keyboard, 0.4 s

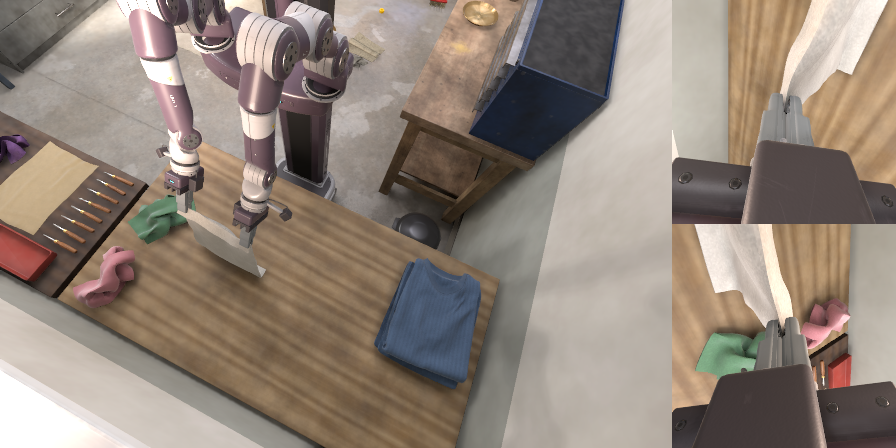R -380 826 365, -24 83 -50, -36 -56 -75, 4. L -193 822 262, -26 81 -53, 35 59 73, 4. Base. Camera 1884, 6 93 36, 100 -7 0

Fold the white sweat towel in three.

R> d14 f44 w32 i4 l2 x1 L> d16 f46 w32 i4 l2 x2
